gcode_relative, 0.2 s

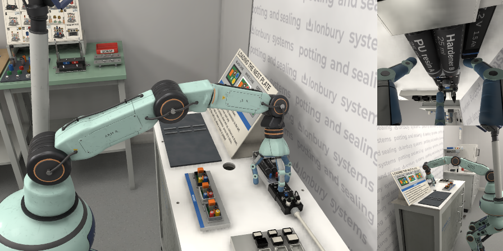R 643 -55 33, -5 -42 -91, 83 -53 20, 103, tips 0 -60 147, 51 29 146, -51 29 147. Base. Camera 185 -920 845, 17 83 -53, 98 -20 0

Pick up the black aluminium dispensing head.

G91 G1 X-0.8 Y-0.3 Z-1.1 A0.2 B-0.5 C0.0 S93.5
M100 (thumb) 0.0 8.5 0.4
M100 (index) -6.3 -3.1 0.0
M100 (middle) 5.3 -3.1 0.0
